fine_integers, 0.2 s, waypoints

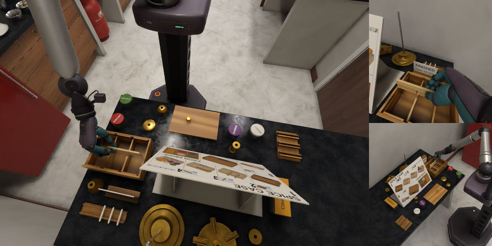R 614 -64 124, 3 44 -90, 100 -3 2, 1, tips 15 39 125, 24 55 125, 7 56 125, -10 43 56, -22 42 51. Base. Camera 741 228 699, -44 -9 -90, -21 98 0
61366,-6428,12420,-19983,-19509,-4853,98,1530,3923,12451,2432,5485,12549,683,5557,12489,-1044,4318,5572,-2200,4174,5098,0,0,0

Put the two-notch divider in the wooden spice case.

61279,-6421,11337,-19987,-19512,-4841,0,1803,5521,11850,2153,4619,12198,603,4863,12142,-1067,4351,5552,-2159,4169,5094,-2,-4,0
